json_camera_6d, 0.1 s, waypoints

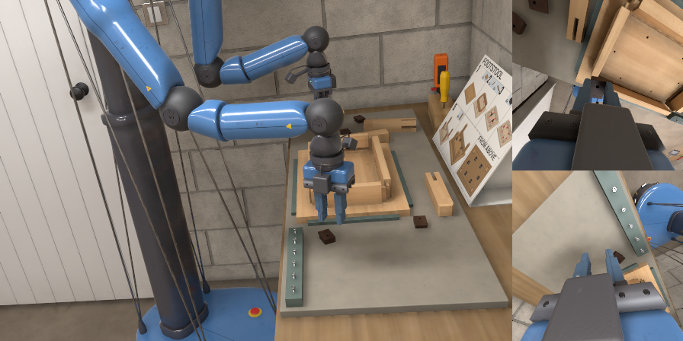R 160 95 1132, 13 89 44, -87 -11 48, 30. L 196 -167 1586, 14 88 45, 15 43 -89, 27. Base. Camera 753, -13 -89 -44
{"right": {"position": [0.160, 0.095, 1.132], "rotation": [-0.474, 0.447, -0.759, -0.871, -0.112, 0.478], "gripper": 0.030}, "left": {"position": [0.196, -0.167, 1.586], "rotation": [0.979, -0.188, 0.073, 0.149, 0.430, -0.890], "gripper": 0.027}, "base": [0.000, 0.000, 0.000]}

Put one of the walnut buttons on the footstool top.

{"right": {"position": [0.161, 0.096, 1.132], "rotation": [-0.464, 0.448, -0.764, -0.877, -0.107, 0.469], "gripper": 0.030}, "left": {"position": [0.193, -0.104, 1.539], "rotation": [0.989, -0.083, -0.122, -0.072, 0.455, -0.888], "gripper": 0.000}, "base": [0.000, 0.000, 0.000]}
